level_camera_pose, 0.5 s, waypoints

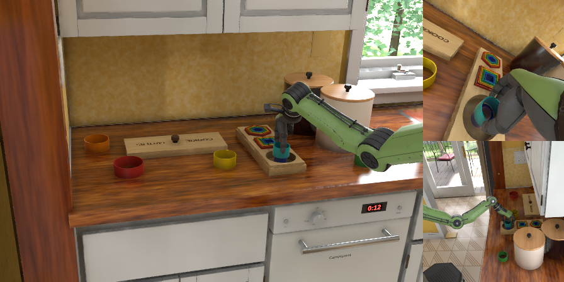R 238 635 1472, 0 100 0, 0 0 100, 47, tips 15 13 125, 24 74 125, 6 75 125, -10 43 56. Base. Camera 710, 1 39 92, 100 -2 0
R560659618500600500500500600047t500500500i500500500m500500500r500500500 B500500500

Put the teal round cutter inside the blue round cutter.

R560665618500600500499500600032t501512498i500494499m500494499
